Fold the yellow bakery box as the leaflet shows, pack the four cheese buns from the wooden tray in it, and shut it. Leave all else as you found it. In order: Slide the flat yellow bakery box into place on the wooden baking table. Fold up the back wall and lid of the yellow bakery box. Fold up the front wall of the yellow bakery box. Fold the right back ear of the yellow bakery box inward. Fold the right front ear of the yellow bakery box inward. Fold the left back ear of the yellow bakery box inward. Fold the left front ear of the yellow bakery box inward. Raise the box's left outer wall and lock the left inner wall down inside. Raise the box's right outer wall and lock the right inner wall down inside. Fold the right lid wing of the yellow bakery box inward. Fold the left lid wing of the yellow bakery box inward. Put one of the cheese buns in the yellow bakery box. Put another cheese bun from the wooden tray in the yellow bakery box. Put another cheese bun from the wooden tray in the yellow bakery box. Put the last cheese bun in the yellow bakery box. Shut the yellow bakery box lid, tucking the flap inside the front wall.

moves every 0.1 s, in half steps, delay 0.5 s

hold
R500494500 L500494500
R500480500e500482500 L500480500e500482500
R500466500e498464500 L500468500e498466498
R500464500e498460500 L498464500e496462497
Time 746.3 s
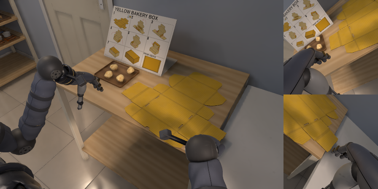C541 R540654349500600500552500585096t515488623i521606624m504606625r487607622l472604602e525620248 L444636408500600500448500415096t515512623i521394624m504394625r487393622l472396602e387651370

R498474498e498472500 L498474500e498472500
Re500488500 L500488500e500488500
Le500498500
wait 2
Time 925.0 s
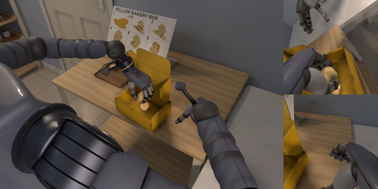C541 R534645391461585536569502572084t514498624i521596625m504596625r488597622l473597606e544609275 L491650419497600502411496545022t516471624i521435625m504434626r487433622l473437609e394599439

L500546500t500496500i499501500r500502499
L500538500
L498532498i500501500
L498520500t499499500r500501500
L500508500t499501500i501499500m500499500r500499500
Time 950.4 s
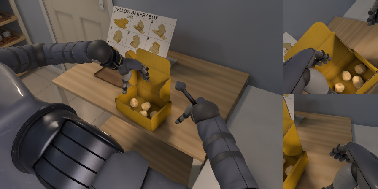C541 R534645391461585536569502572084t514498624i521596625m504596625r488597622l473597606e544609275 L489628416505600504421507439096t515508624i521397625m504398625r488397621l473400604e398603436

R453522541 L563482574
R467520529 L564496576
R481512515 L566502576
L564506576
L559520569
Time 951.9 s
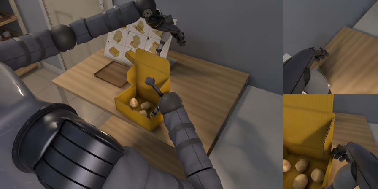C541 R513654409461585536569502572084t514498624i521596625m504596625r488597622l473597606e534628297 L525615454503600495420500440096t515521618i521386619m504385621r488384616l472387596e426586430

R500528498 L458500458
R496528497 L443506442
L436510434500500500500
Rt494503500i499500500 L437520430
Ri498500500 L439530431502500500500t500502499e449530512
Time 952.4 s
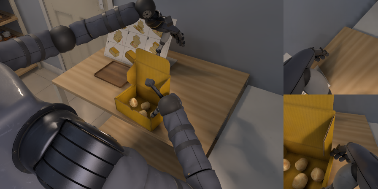C541 R513656409461585536569502572084t515497624i521596625m504596625r488597622l473597606e534629296 L524615453504600495420500439096t515521618i521386619m504385621r488384616l472387596e426586430

Rt492504501 L442542433
Ri498499501 L446552438502502498500
Rt491505501 L451564443t501503499
Rt490505500 L456572450502500498500
Rt492504500i499499500 L464580459503500496500t501503499
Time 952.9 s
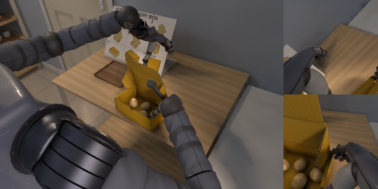C541 R514656409460584536569502572086t519496624i522596625m504596625r488597622l473597606e534629296 L511616439505600497421502439096t515519619i521386619m504385621r488384616l472387596e412595435

Rt495507501i500497500m500499500 L473586467t500503499
Rt496511501i500495500m500497500 L481578479t500503499e474534485
Rt496510501i500495501m500498500 L490564488t500502499e481522491
Rt496509501 L495554495498500502500
Rt495507501i499496501m500501500 L496548497t501500499
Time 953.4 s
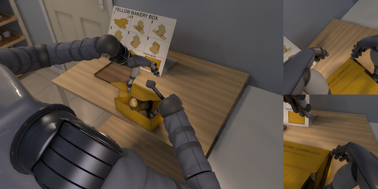C541 R513656409460584537569501572086t519496624i521597626m504596625r488597622l473597606e533629296 L494632420507600500421505439096t515520618i521386619m504385621r488384616l472387596e399606435

Rt495506500 L496538499505500497500
Rt495505500i499497500 L496528499510500491500t500499500
Rt494504500m500501500 L498522500512500490500t497498500
Rt494504501i499499500 L500516500512500488500t502499500
L500516502512500488500t499499500
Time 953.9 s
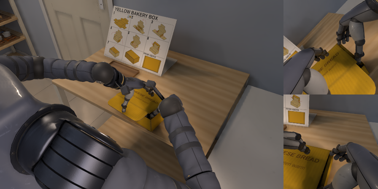C541 R513656409460584537569502572085t520496624i522597625m504594625r488597622l473597606e533629296 L489651413507600500420506440096t514523617i521386619m504385621r488384616l472387596e393616431

Rt494503501 L500516502514500488500t504499500
L500518502514500488500t499499500
L499516504514498488500t503500500
L500516502514498488500t498499500
L500516502512500488500t499500500
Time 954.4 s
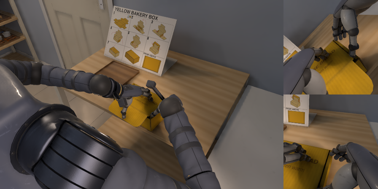C541 R513656409460584537569502572085t521496624i522596625m504595625r488597622l473597606e533629296 L489657412514599508421515441096t514521617i521386619m504385621r488384616l472387596e389620428

L500514502512500488500
L498514502514500488500t504500501e488510490
L498514500514500488500t503500501e488510490
L499510504515500486500t501500501i500501500m500502500r500503502l500502502e488512490
L507508509512500488500t498497502i500504502m500503501r500507504l500506504
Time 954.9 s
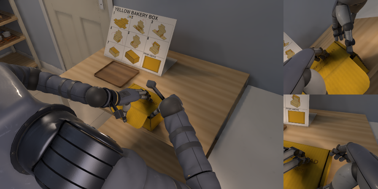C541 R513656409460584536569502572085t521496624i522596625m504595625r488597622l473597606e534629296 L489661412523595520424530443096t515521617i521386619m504385621r488384616l472387596e385625425

L512502514510500490500t498494502i500505502m500503501
L513494518t498495502i500503502
L515486521l500501501
L515484519497500504500t500496502i500501500
L514484515493500507500t500495502i500502500
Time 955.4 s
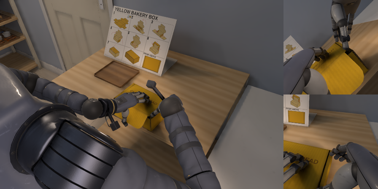C541 R513656409460584536569502572085t521496624i522596625m504595625r488597622l473597606e533629296 L488663412534589531428545448096t518521617i521385619m504385620r488385617l472388597e382628422

L512484512488500508500t500495502m500501500
Rr500498500l500497502 L510484510488500508500t501494502i500502501
Rr500501500l499500500 L509482510490500509500t501496501i500503501
L507478509493498507500t501495502i500506503m500503502r500502501l500502501
Rr500501500l500502499 L507474507495498505500
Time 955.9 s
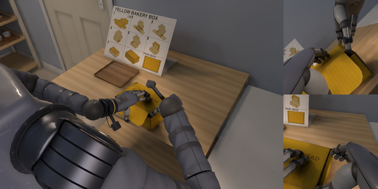C541 R513657409460584537570502572083t523499625i521599625m504595625r488597622l473597606e533629296 L490662415536587534429549450096t515519619i521389621m504388621r488391620l472393601e382628422

L505476507t500494501i499506502m500503501r500502501
L507476509498500502500t501492502i499506502m500504501r500503501l500501501
L510478514498500502500t501493502e510482514
L513486516493500505500t500488504i500506503m500506503r500505500l500504502
L515496519490500509500t500487504i500505503
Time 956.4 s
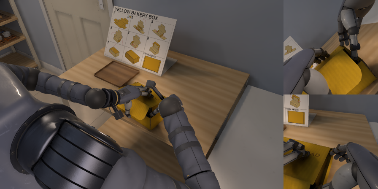C541 R513657409460584537570502572083t524499625i522599625m504595625r488597622l472596606e533629296 L491657416530592527426540446096t515515620i521391621m504389622r488391620l472394601e385624426

L517500519488500510500t500485505i500508503m500506502r500505500l500504502
L517500519488500510500t501489503i500510503
L521504522488500510500m500504500
L522508526488500510500t502489502i500514502m500507500r500503500l500503502
L517508517490500509500t501490502i500514502m500507500r500504500l500503502
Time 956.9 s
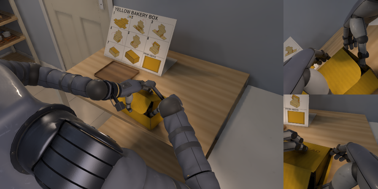C541 R513657409460584537570502572083t524499625i522599625m504595625r488597622l472597606e533629296 L492652418528593524425537445096t515511622i520398624m504394624r488395622l472396603e387620428

Lt501490502i500512501m500506500r500505500l500504502
Lt501490501i500510501r500504500
Lt500492501l500502501
Lt500495500i500509501r500502500
Lt499498500
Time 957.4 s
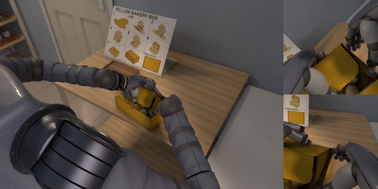C541 R513657409460584537570502572083t524499625i522599625m504595625r488597622l472597606e533629296 L496651423520597514423525442085t515501626i520401626m504402626r488402622l472402605e391617430

hold
L500506500t499496500
L491500492504500499500t499494500m500501500
L483494483509500493500i501509500m500502500r500501500l500501500
L478488476512500492500
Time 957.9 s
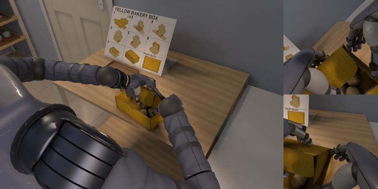C541 R513657409460584537570502572083t524499625i522599625m504595625r488597622l472597606e533629296 L497651424520597513422524441074t516496627i520406626m504407626r488408622l472406608e392616431

L475486469512502490500t499497500r500502500l500501501e480506497
L470484462512502490500t499499500i501506501e478506496
Rt491504500 L465486457509502493500t498501499i501505500m500501500e479512492
Rt491511501i500498500 L467494458t498501499i501504500m500499500e483514493
Rt493509502i500501500m500501500 L470502462t498501500e489510494
Rt492507501i500501500 L485510483493500507500t500500499i500503500m500501499r500502500l500501500
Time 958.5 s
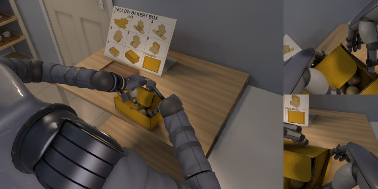C541 R513657409460584537570502572084t524498625i522597625m504595625r488597622l472597606e533629296 L495650422523595519424530442073t516495626i520406626m504407626r488408622l473407608e389619430

Rt490505501 L498514500488500510500i500501500
Rt489505501 L505516507488500510500t501501499
Rt487504501 L505514507490500510500t500501500i500502500m500502500r500503500l499499499
Rt486503500 L504508503t500503500i500497500m500497500r500493500l499495499
Rt484503500 L502504502498500502500t500504500i500494500m500495500r500491500l499492498
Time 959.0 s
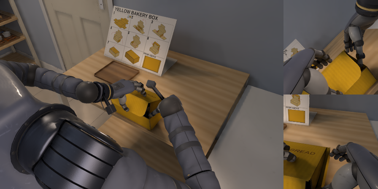C541 R513657409459584536569503572085t524496624i521595625m504595625r488597622l472597606e533629296 L486647411530592526426540446075t514498625i521408625m504407626r488410622l473410609e384621428

Rt483503499 L502502502i500494500
Rt482503499 Li500496500l499493497
Rt480503499 Ll499495498
R502502500500500500500t479503499 Li500501500
Rt478503499 Li500502500l500499500
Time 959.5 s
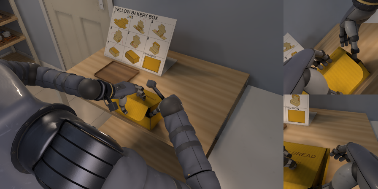C541 R513657409459584536569503572083t524498625i521596625m504596625r488597622l472597606e533629296 L485650411522596518423529443075t515499625i521409625m504409625r488413622l474415610e386621428

Rt481502498 Li500502500l500499500
Rt495501499 Li500502500
Rt508499501
Rt513497501
R498504500500500498500t511498501
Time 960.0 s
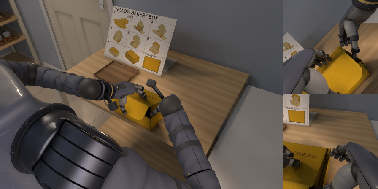C541 R513657409458584536569504572082t521499625i521596625m504596625r488597622l472597606e534629297 L485650411522596518423528443085t515503625i521401625m504404625r488404622l472404606e386621428

R498510500501500496500t507499500 L500502500i500501500
R498512500501500496500t505499500
R498510500501500496500t504499500
R498506500t504500500
L500502500i500501501
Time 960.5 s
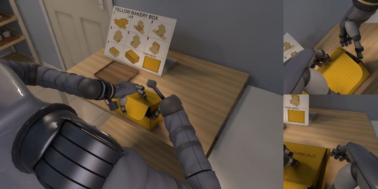C541 R513657409459584536569504572082t508499624i521596625m504596625r488597622l472597606e533629296 L486650411522596518423528443084t515503625i521404625m504404625r488404622l472404606e386621428

hold
hold
Rt502500501
hold
R500500502 L498502500
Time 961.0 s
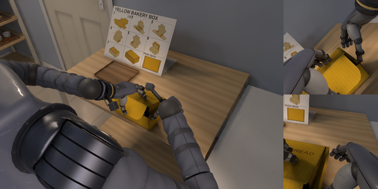C541 R513659409461585536569501572084t515497624i521596625m504596625r488597622l472597606e532630295 L486650411522596518423528443084t515503625i521404625m504404625r488404622l472404606e386621428

Rt501501500
R498500502
Li500500499
hold
hold
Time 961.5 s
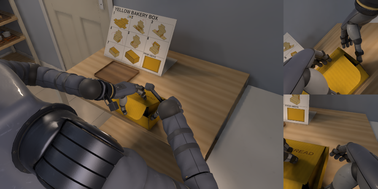C541 R513659409461585536569501572084t516497625i521596625m504596625r488597622l472597606e532630295 L486650411522596518423529443084t515503625i521404626m504404625r488404622l472404606e386621428

R500488502t501501500
R498468502502498500500
R490468509500494500500t501501500
R481488517500494500500
R483506517500494500500t499500500 Li501501501
R495518507t499499500
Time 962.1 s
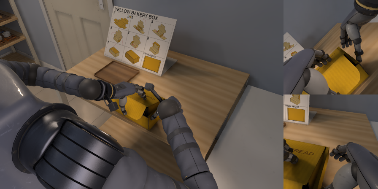C541 R513659409461585536569501572084t515497624i521596625m504596625r488597622l472597606e532630296 L485651411522596518423528442084t515503625i521404625m504404625r488404622l472404606e385621428

R500520500t499499500
R499526496
R499528496t497500500
Rt494500500 Li500501500
hold
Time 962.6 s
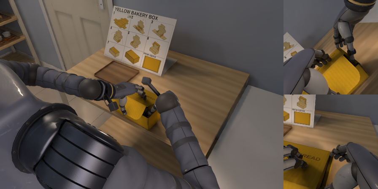C541 R510655412460585535566501575083t516498624i521596625m504596625r488597622l472597606e533630300 L485651411522596518423528442084t515503625i521404625m504404625r488404622l472404606e385621428

Rt491500500
Rt490500499i499500500 Lm500501500r500501500l500501501
Rt489501499 L499496508495498505500t500499500r500506500l500504502
Rt488501499 L496486513488496510500t500494501i499504501m500502501
Rt488501499i499500500 L493476515484496513500t500493501m500502501
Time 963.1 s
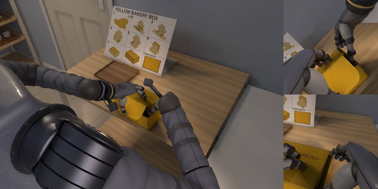C541 R510656412459584535565501576084t520497625i522596625m504596625r488597622l472597606e533630299 L485650411522596518423529443084t515503625i522404626m504404625r488404622l472404606e385621428

Rt487501499 L493470515484496513500m500502500
Rt486501499 L496472513488496510500t500497500i500502500
L500476510t500498500i500502500m500501500r500501500l500501500
Rt485501499i499499500 L501486506502500498500t500498500i500502500m500501500
L501498504507500493500t500496500i500503500m500502500r500502500l500501501
R496526497t484502499 L502506502512500492500t500495500i500503500m500502500
